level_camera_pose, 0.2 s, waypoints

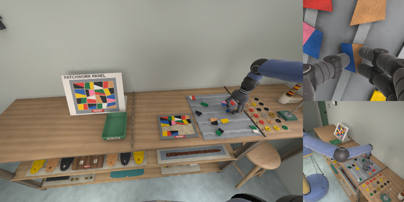R 600 698 605, -1 100 1, 36 1 -93, 12, tips 0 -18 177, 15 17 178, -15 17 178. Base. Head -5 45. Camera 729, 0 71 71, 100 1 0
R650674401499600501536501407012t500500500i500500500m500500500 B500500500 E500500

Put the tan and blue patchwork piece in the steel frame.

R650672401500600501535501406000t500511495i500492497m500493497 E503498
